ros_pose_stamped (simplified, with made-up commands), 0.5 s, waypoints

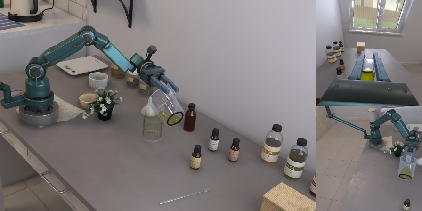R 440 257 995, 98 -17 -7, -17 -99 0, 27. Camera 1260 -626 1562, -62 63 -46, 67 73 9
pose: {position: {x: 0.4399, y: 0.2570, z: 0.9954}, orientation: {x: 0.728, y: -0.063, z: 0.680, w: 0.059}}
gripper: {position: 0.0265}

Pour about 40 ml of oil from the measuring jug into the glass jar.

pose: {position: {x: 0.4225, y: 0.2601, z: 1.0047}, orientation: {x: 0.673, y: -0.058, z: 0.734, w: 0.062}}
gripper: {position: 0.0000}
